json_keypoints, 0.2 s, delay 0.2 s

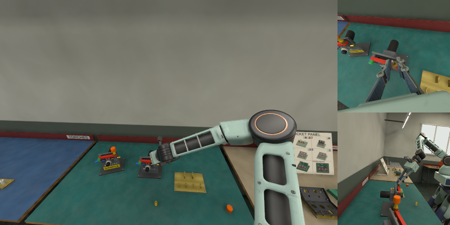R 500 340 195, 51 39 -77, 61 -79 0, 20. Base. Camera 10 153 770, 88 18 -44, 20 -98 0
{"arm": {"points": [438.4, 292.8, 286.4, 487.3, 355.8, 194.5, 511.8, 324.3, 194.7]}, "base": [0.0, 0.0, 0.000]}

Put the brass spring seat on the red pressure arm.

{"arm": {"points": [437.7, 292.7, 278.2, 489.9, 351.3, 186.3, 507.8, 328.5, 186.4]}, "base": [0.0, 0.3, 0.001]}
